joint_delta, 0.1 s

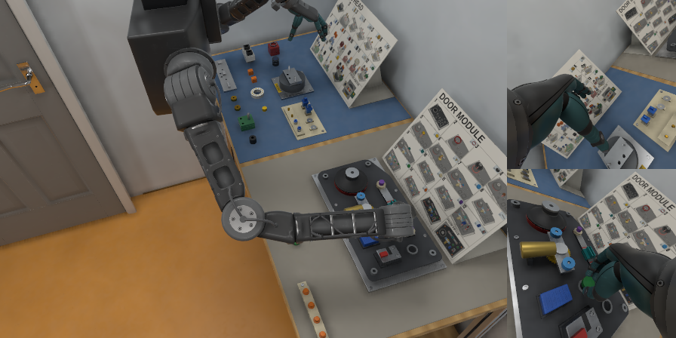R joints 18 54 -15 76 86 -67 -60, 532 -456 73, 0 0 -100, 64 77 0, 20, tips 16 28 124, 24 63 125, 6 63 125, -10 42 56. L joints 5 42 -2 142 40 -95 25, 417 252 254, 0 0 -100, -98 20 0, 96, tips 15 12 123, 21 -106 124, 4 -106 125, -13 -107 122. Torso joints 467. Base. Camera 161 -1026 1097, 0 64 -77, 99 -10 -8

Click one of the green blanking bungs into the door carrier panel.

R499498500498499504497485t502516496i499493498m500492497r500500500 L499500501500501500500500 B500500500
